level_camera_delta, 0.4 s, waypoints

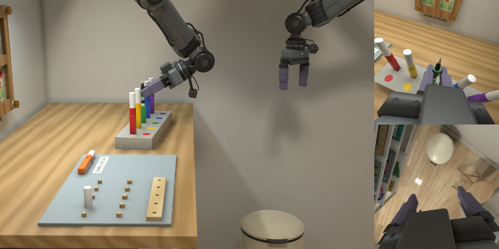R 367 297 1733, 0 100 0, 77 0 64, 94. L -132 300 1599, -87 49 -11, -13 0 99, 19. Base. Camera 437, 0 25 97, 100 0 0

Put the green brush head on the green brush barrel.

R500500500500500500500 L501505500500500500494 B500500500
